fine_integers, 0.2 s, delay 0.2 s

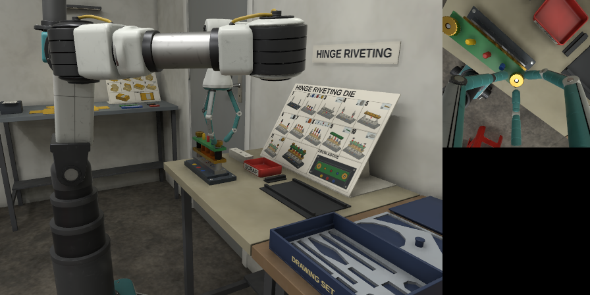R 403 -92 127, 0 0 -100, 22 -97 0, 33, tips 0 -23 200, 20 11 199, -20 11 199. Base. Camera 28 -931 356, 40 88 -27, 91 -42 0
40291,-9182,12749,-31188,-3515,15,3344,0,-2316,19968,2017,1138,19908,-2001,1143,19896,0,0,0

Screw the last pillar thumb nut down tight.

40334,-9239,12230,-29324,-11149,34,2774,0,-1916,19968,1567,938,20008,-1651,943,19996,0,11,0
